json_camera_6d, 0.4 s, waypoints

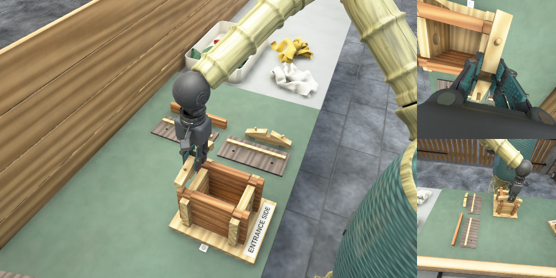R -38 54 878, 0 71 71, -87 -34 35, 24. Base. Camera 880, -1 -71 -70
{"arm": {"position": [-0.038, 0.054, 0.878], "rotation": [-0.486, 0.618, -0.618, -0.874, -0.342, 0.346], "gripper": 0.024}, "base": [0.000, 0.000, 0.000]}

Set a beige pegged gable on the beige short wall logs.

{"arm": {"position": [-0.032, 0.067, 0.875], "rotation": [-0.432, 0.637, -0.638, -0.902, -0.303, 0.307], "gripper": 0.000}, "base": [0.000, 0.000, 0.000]}
